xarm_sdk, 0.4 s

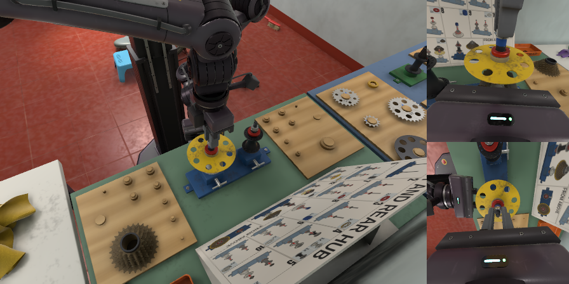R 426 -40 185, 0 0 -100, 100 -3 0, 16. L 423 -39 99, 94 -25 -21, -26 -97 0, 24. Base. Camera 746 -216 653, -53 30 -80, 49 87 0
right.set_servo_cartesian([425.6, -40.4, 184.7, 179.9, -0.1, 88.3])
right.set_gripper_position(124)
left.set_servo_cartesian([423.0, -39.2, 98.8, 179.4, -77.8, -14.3])
left.set_gripper_position(182)
base.move(0.0, 0.0, 0.0)

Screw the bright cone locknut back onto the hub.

right.set_servo_cartesian([425.3, -40.4, 184.0, 180.0, -0.1, 38.2])
right.set_gripper_position(1)
left.set_servo_cartesian([423.1, -39.1, 99.0, 179.5, -77.9, -14.4])
left.set_gripper_position(2)
base.move(-0.2, 0.2, 0.0)
